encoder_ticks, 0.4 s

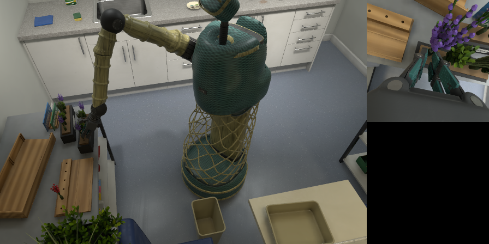R joints 131 13 -3 109 62 21 -42, 782 -408 136, 42 -32 -85, -60 -80 0, 13. Torso joints 678. Base. Camera 1156 790 1463, -47 -47 -74, -69 72 -2
3533,2197,2016,3292,2752,2285,1569,13,678,0,0,2048

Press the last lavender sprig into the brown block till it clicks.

3532,2193,2016,3291,2755,2285,1569,10,678,0,0,2048
